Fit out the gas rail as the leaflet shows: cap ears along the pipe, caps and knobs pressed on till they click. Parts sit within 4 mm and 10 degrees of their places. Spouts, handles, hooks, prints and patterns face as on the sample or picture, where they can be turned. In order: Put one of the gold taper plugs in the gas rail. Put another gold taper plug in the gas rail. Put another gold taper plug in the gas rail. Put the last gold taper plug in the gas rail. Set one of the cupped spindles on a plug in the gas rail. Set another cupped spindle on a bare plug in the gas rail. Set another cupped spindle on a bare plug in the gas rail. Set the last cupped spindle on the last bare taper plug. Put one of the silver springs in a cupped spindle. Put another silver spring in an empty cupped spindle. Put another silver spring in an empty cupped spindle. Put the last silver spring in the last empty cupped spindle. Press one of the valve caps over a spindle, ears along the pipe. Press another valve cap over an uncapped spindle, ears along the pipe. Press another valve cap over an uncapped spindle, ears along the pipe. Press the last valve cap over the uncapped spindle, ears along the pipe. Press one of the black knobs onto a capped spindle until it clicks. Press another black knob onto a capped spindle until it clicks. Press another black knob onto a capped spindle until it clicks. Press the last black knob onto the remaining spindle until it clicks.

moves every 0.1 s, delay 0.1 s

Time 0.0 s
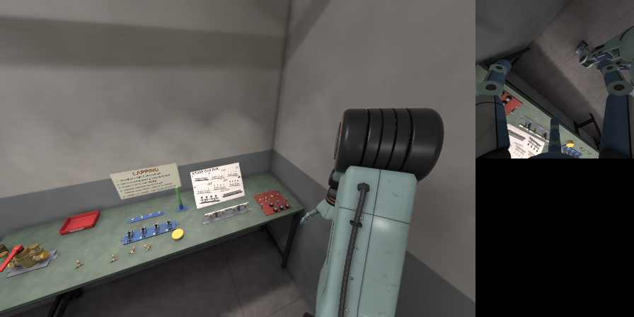C529 R591641359500600500424500435142t500418647i571541647m429541647e554522304

hold
B503498500
B511494500
B521488500
B532482499
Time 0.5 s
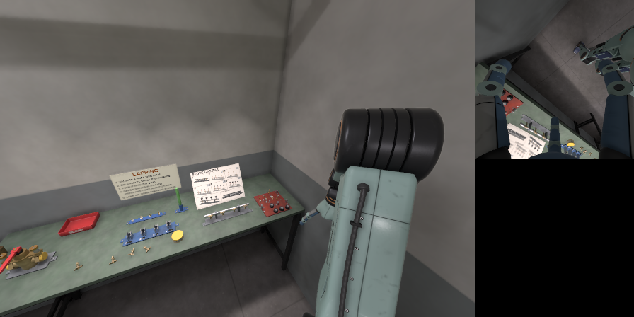C528 R591641359500600500424500435142t500418647i571541647m429541647e554522305

B541477499
B548474499
B552471499
B555469499
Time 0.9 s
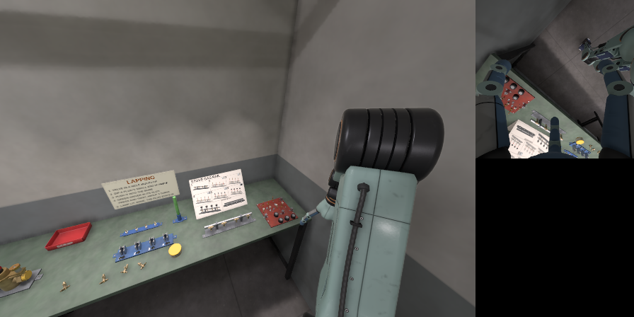C529 R591641359500600500424500435142t500418647i571541647m429541647e554522304

B557468499
B555469499
B551471500
B547474500
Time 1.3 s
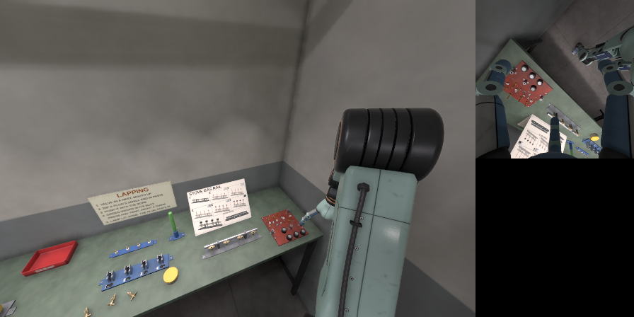C529 R591641359500600500424500435142t500418647i571541647m429541647e555522301

B539478499
B531482499
B521488500
B511494500
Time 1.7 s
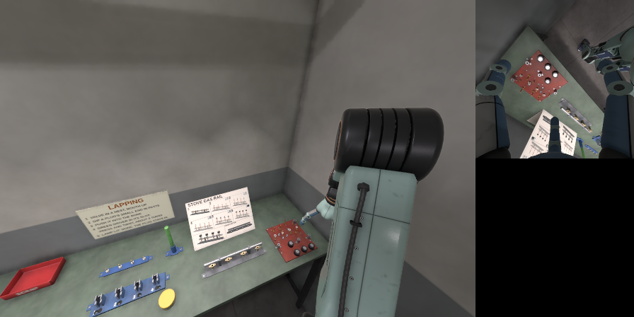C529 R591641358500600500424500435142t500418647i571541647m429541647e554522303

hold
hold
hold
hold
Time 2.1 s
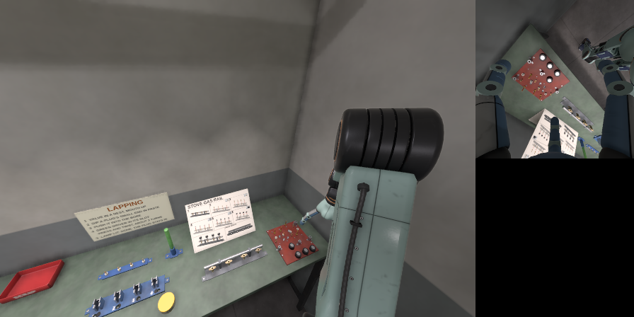C529 R591641359500600500424500435142t500418647i571541647m429541647e554522304

hold
hold
hold
R497500501500503500500t500507500i494497500m506497500
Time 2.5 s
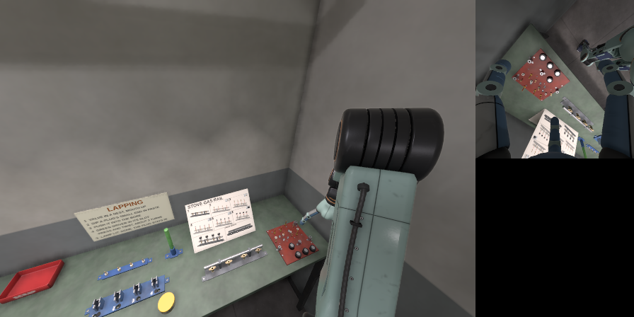C529 R591641359500600500424500435142t500418647i571541647m429541647e554522304

R492500503500507500500t500512500i490494500m510494500
R485500505500512500500t500511500i490494500m510494500
R479500506500515500500t500509499i491495499m509495499
R473501508500517500500t500506500i491495500m509495500
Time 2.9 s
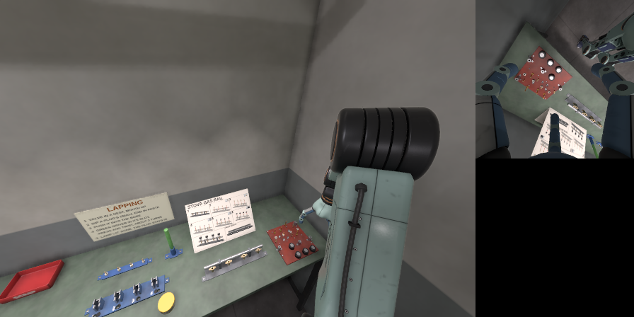C529 R585641361500600500414500448121t500431647i559534647m441534647e552521304

R469501509500517500500t500505500i497498500m503498500
R466501510500517500500t500505500i496498500m504498500
R464501511500517501500t500501500i497498500m503498500
R463501512500517501500t500505501i485491500m515491500
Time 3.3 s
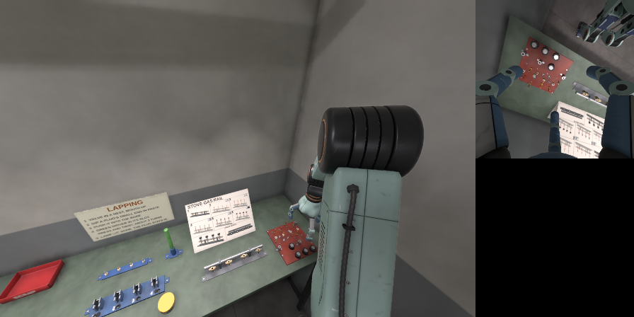C529 R570642365500600500404500472108t500437647i554531647m446531647e546521304

R463501512500518500500t500502500i498499500m502499500
R463501512500517500500i497499500m503499500
R464501511501517501500t500501499i506503499m494503499
R470501509501515501500i504502500
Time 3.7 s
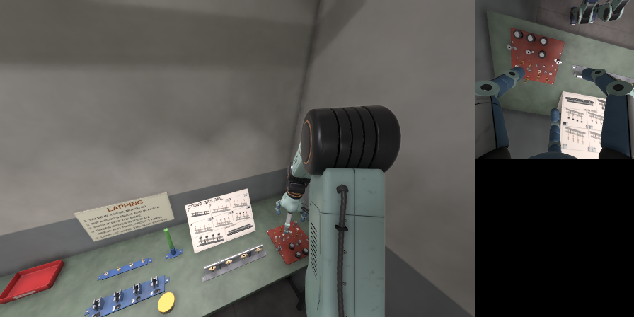C529 R552642370500600500400500501101t500440647i550529647m450529647e541522306

R476501507500512501500m497502500
R483501505500509501500
R490501504500506500500
R495500502500503500500
